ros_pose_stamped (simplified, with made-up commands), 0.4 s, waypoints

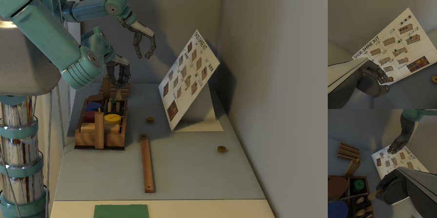R 324 158 150, 5 3 -100, 76 64 6, 1, tips 14 39 124, 24 56 125, 6 55 124. L 417 310 214, 0 0 -100, -96 -30 0, 13, tips 15 -33 124, 24 -61 125, 6 -61 125. Base. Camera 325 -1461 800, 9 91 -41, 100 -8 5
right_pose: {position: {x: 0.3237, y: 0.1578, z: 0.1502}, orientation: {x: 0.422, y: 0.906, z: 0.025, w: 0.015}}
right_gripper: {position: 0.0014}
right_thumb: {thumb_x: 0.0144, thumb_y: 0.0390, thumb_z: 0.1236}
right_index: {index_x: 0.0243, index_y: 0.0561, index_z: 0.1254}
right_middle: {middle_x: 0.0064, middle_y: 0.0547, middle_z: 0.1245}
left_pose: {position: {x: 0.4173, y: 0.3101, z: 0.2140}, orientation: {x: 0.805, y: -0.593, z: -0.001, w: 0.001}}
left_gripper: {position: 0.0131}
left_thumb: {thumb_x: 0.0150, thumb_y: -0.0327, thumb_z: 0.1242}
left_index: {index_x: 0.0238, index_y: -0.0609, index_z: 0.1252}
left_middle: {middle_x: 0.0060, middle_y: -0.0606, middle_z: 0.1249}
base: {forward: 0.0000, left: 0.0000, turn_left: 0.000}

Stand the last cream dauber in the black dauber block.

right_pose: {position: {x: 0.3233, y: 0.1586, z: 0.1451}, orientation: {x: 0.421, y: 0.907, z: 0.025, w: 0.010}}
right_gripper: {position: 0.0000}
right_thumb: {thumb_x: 0.0149, thumb_y: 0.0494, thumb_z: 0.1197}
right_index: {index_x: 0.0220, index_y: 0.0469, index_z: 0.1218}
right_middle: {middle_x: 0.0066, middle_y: 0.0514, middle_z: 0.1226}
left_pose: {position: {x: 0.4174, y: 0.3096, z: 0.2140}, orientation: {x: 0.805, y: -0.593, z: -0.001, w: 0.001}}
left_gripper: {position: 0.0128}
left_index: {index_x: 0.0239, index_y: -0.0613, index_z: 0.1259}
left_middle: {middle_x: 0.0059, middle_y: -0.0601, middle_z: 0.1251}
base: {forward: 0.0000, left: 0.0003, turn_left: 0.000}
